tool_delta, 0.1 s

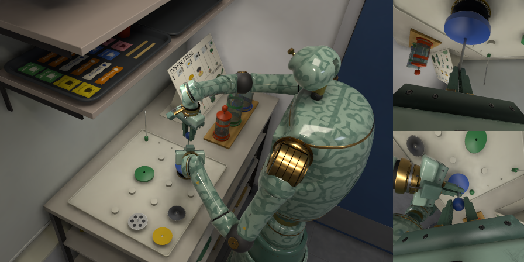R 30 941 1032, 0 100 1, -71 -1 70, 25. L 30 1026 1036, -8 48 88, -100 0 -9, 5. Base. Camera 1165, 4 66 75, 100 -6 0

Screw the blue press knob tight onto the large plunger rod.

R500500500500500557494 L500500500500500500497 B500500500
